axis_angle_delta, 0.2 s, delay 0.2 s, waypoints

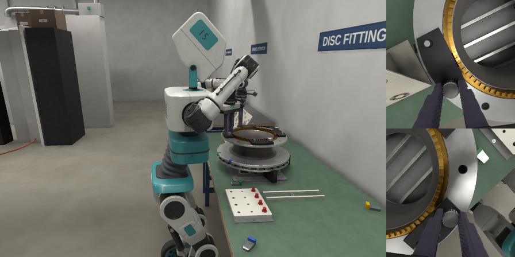R 298 118 248, 0 0 -100, -87 -49 0, 28. L 440 305 248, 0 0 -100, -41 -91 0, 28. Base. Camera -134 -1180 665, 16 95 -28, 99 -17 -1

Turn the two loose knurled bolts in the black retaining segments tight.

right position: -0.1 0.0 0.0; gripper: 3.9
left position: 0.0 0.0 0.0; rotation: -0.02 0.00 1.00 0.2; gripper: 3.9
base: 0.0 0.0 0.0
